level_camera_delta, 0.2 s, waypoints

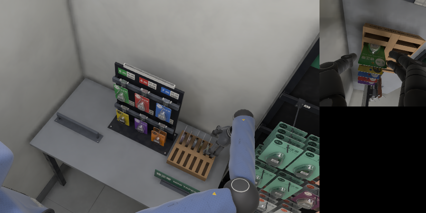R 383 1417 749, -34 92 16, -31 5 -95, 87, tips 0 -55 176, 15 54 178, -15 54 178. Base. Camera 1533, 6 82 56, 100 -8 0

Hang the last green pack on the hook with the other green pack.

R501499500500499500492t500504500i500495500m500496500 B500500500
